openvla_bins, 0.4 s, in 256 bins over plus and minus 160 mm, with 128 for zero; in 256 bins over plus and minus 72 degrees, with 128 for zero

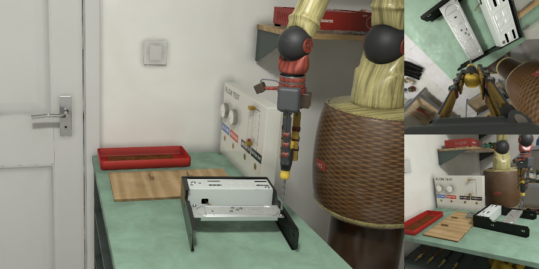R 216 51 1296, -1 96 29, 34 -27 90, 31. Camera 620, 5 -96 -27

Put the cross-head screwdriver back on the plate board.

128 124 126 129 119 125 42
